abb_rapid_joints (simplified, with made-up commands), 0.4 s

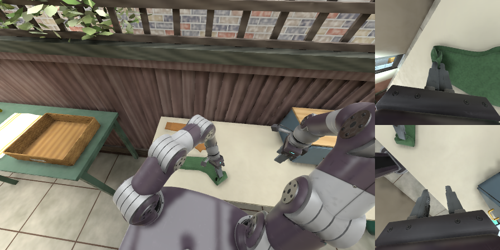R joints 20 25 -6 119 0 42 90, 400 -314 1102, 0 0 -100, 94 -34 0, 38. L joints -26 61 29 71 52 47 -65, 346 -93 845, -43 -43 -79, 56 56 -61, 4. Torso joints 797. Base. Camera 17 19 1668, 61 17 -77, 27 -96 0
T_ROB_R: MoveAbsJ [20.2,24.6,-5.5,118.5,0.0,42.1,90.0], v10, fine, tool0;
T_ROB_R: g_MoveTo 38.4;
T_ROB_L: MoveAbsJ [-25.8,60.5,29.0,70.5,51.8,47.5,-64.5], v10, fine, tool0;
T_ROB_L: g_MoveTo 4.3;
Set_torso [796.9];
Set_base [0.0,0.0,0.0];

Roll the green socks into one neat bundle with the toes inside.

T_ROB_R: MoveAbsJ [20.2,24.5,-5.5,118.7,0.0,42.0,90.0], v10, fine, tool0;
T_ROB_L: MoveAbsJ [-23.9,58.2,28.3,72.0,46.8,45.8,-61.7], v80, fine, tool0;
T_ROB_L: g_MoveTo 23.3;
Set_base [0.1,-0.2,0.0];
